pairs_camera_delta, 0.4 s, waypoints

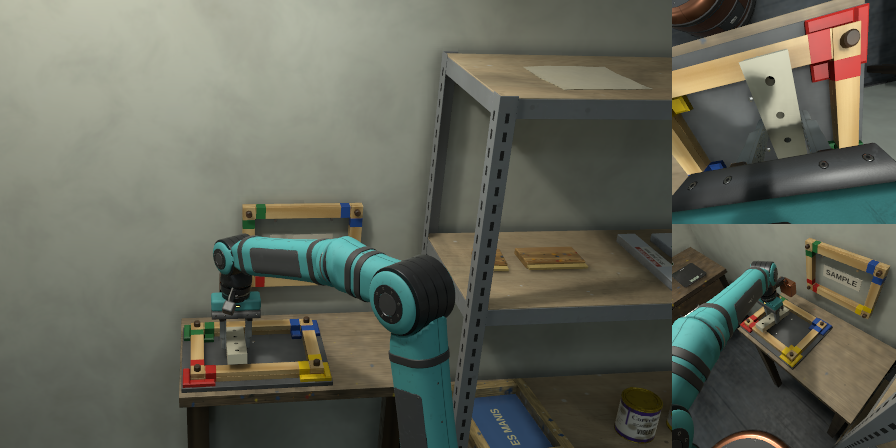R -234 276 1884, -5 93 36, -99 2 -17, 44. Base. Camera 1882, 5 -91 -40

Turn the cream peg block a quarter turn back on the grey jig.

position x=+0 y=+7 z=+2 rotation rx=-0.5 ry=-0.1 rz=+0.1 grip=-10 | base forward=+0 left=+0 turn_left=+0.0
